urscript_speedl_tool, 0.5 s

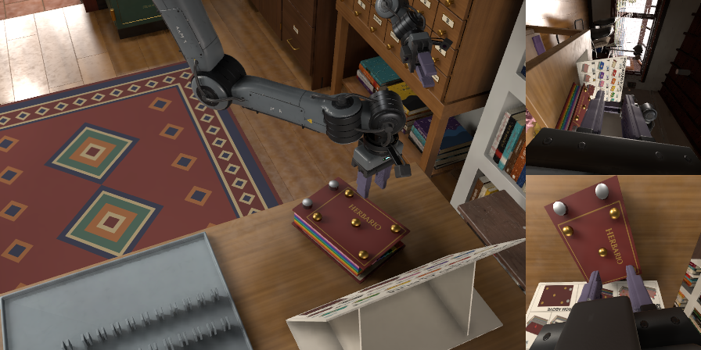R 223 899 796, 0 100 -1, 84 0 54, 40. L 407 855 1124, 9 8 -99, -9 -99 -9, 29. Base. Camera 1081, -1 73 68, 100 2 0

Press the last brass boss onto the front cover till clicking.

speedl(in_tool([0.017, -0.012, -0.021, 0.00, 0.00, 0.00]), a=5) # right
rq_move(148) # right
speedl(in_tool([0.000, 0.000, 0.000, 0.00, 0.00, 0.00]), a=5) # left
rq_move(178) # left
set_base([0.000, 0.000, 0.000])
